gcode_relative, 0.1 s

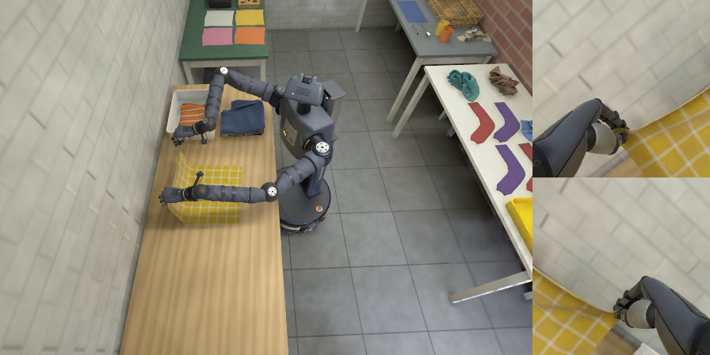R 687 -211 226, 47 -18 -87, 81 -30 50, 0, tips 13 45 124, 21 53 126, 4 53 127, -13 47 122, -28 49 109. L 831 80 219, 43 -26 -87, -74 45 -50, 0, tips 13 -44 123, 22 -53 125, 4 -55 125, -13 -48 122, -28 -50 109. Base. Camera 692 862 1423, -23 -48 -85, -89 45 -1

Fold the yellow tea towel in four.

G4 P0
